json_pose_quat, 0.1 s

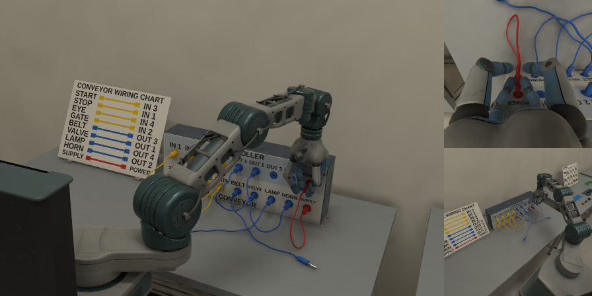R 613 -349 947, 0 0 -100, 75 66 0, 25, tips 0 -26 157, 26 0 157, 0 18 159, -19 0 159. Base. Camera -749 -604 1625, 86 33 -38, 37 -93 5
{"arm": {"position": [0.613, -0.349, 0.947], "rotation": [0.000, 0.413, 0.911, 0.000], "gripper": 0.025, "thumb": [0.000, -0.026, 0.157], "index": [0.026, 0.000, 0.157], "middle": [0.000, 0.018, 0.159], "ring": [-0.019, 0.000, 0.159]}, "base": [0.000, 0.000, 0.000]}

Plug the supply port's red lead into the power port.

{"arm": {"position": [0.621, -0.349, 0.947], "rotation": [0.002, 0.412, 0.911, 0.000], "gripper": 0.011, "index": [0.027, 0.000, 0.157], "middle": [0.000, 0.004, 0.153], "ring": [-0.005, 0.000, 0.153]}}
